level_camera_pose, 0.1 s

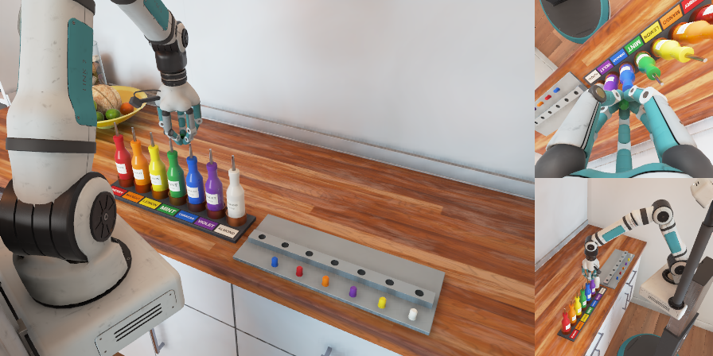R -220 527 952, 0 100 0, 46 0 89, 9, tips 0 -13 146, 12 -4 146, 7 10 146, -6 10 146, -11 -4 146. Base. Camera 774, -1 57 82, 100 1 0
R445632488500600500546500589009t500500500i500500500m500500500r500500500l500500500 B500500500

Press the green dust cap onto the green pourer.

R437629496500600500546500589000t500516490i478508483m491478484r510479485l522509484
